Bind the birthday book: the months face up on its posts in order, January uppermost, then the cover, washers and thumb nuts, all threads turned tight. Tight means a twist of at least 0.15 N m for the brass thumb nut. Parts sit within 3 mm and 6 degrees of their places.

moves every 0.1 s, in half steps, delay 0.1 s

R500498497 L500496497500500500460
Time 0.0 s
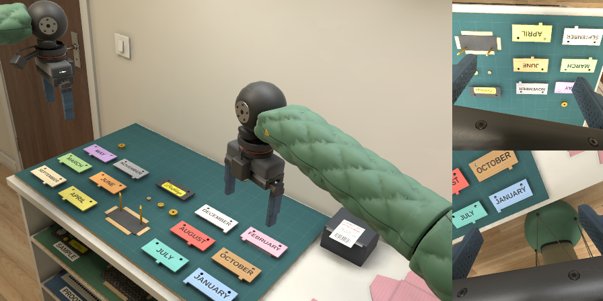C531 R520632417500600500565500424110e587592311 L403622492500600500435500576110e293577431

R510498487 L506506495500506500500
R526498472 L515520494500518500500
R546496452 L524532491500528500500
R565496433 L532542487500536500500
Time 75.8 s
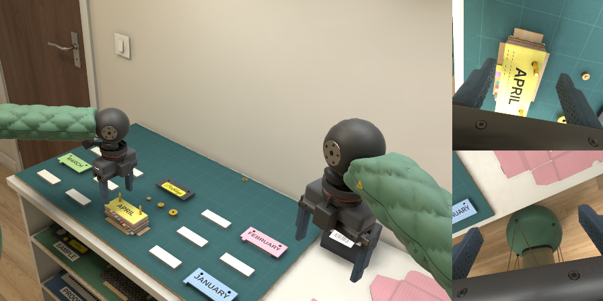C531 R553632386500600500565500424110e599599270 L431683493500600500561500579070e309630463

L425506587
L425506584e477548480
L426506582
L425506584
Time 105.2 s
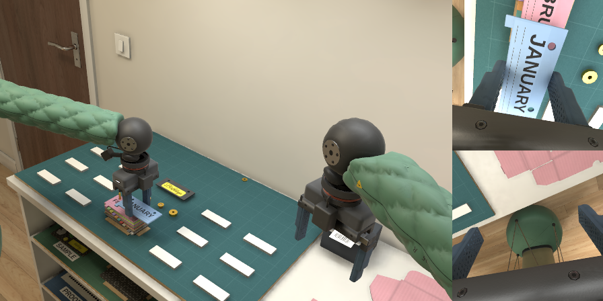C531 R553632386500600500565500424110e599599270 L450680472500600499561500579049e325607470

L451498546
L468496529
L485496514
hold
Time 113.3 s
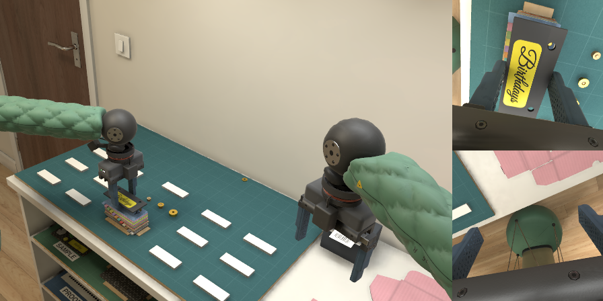C531 R553632386500600500565500424110e599599270 L443680480500600500561500579049e317616467

L498502496
L498510496
L500514497
L500516497
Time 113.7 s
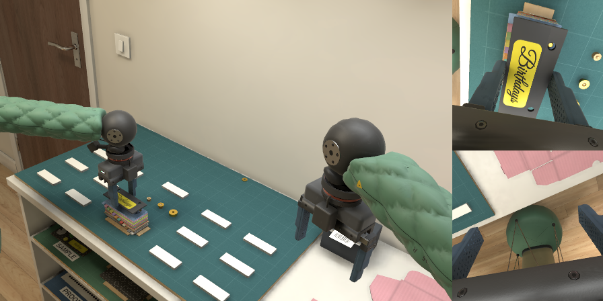C531 R553632386500600500565500424110e599599270 L442683480500600500561500579049e317616467

L500514497
L500512497
L500506497
hold
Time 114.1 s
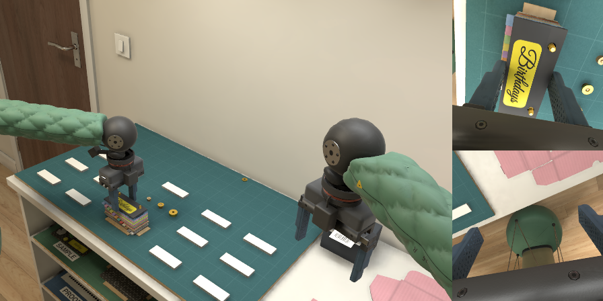C531 R553632386500600500565500424110e599599270 L443686480500600500561500579049e317616467

hold
L500496497500500500513
hold
hold
hold
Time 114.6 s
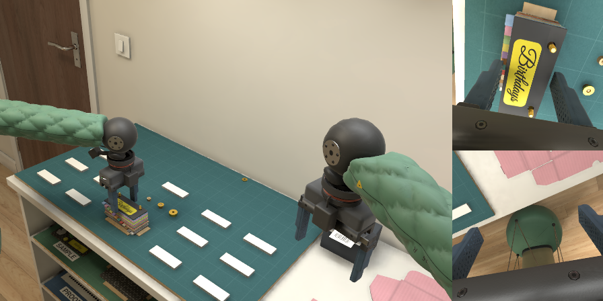C531 R553632386500600500565500424110e599599270 L443686480500600500561500579062e318616467

L500494497
L500482497e506496505
L504470501e515484506
L527468518
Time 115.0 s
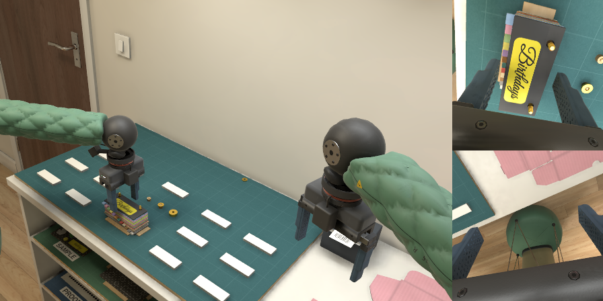C531 R553632386500600500565500424110e599599270 L443683480500600500561500579062e318616468

L552470537
L570488547
L575506551e602424531
L565528546
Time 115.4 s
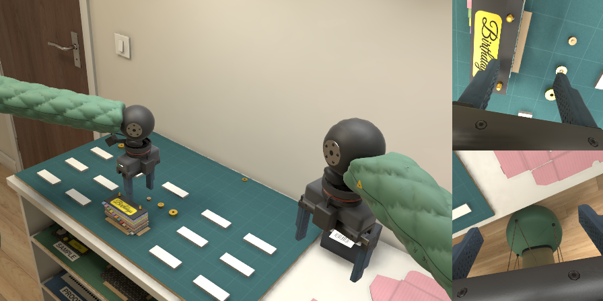C531 R553632385500600500565500424110e599599270 L456681489499600500561500579062e334600473

L551540535
L532534524
L517520510
L508508503
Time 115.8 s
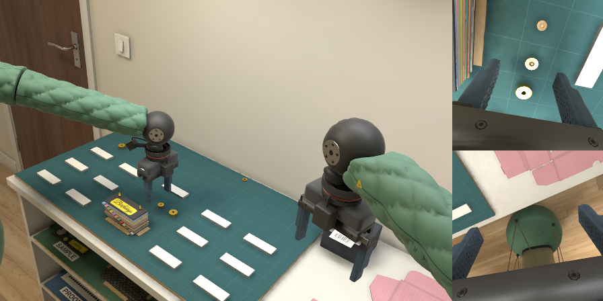C531 R553632386500600500565500424110e599599270 L464689496500600500561500579062e344595476

hold
hold
hold
L498514499500500500472
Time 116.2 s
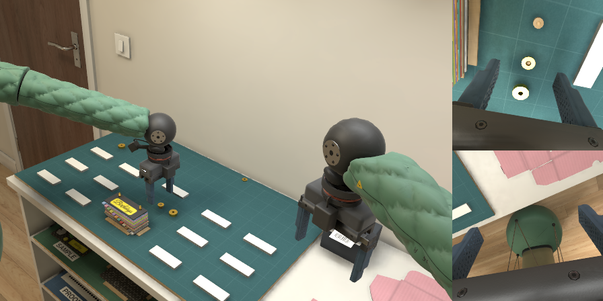C531 R553632385500600500565500424110e599599270 L465689496500600500561500579062e345595476

L498530499
L500536497
L501530498
L500516497
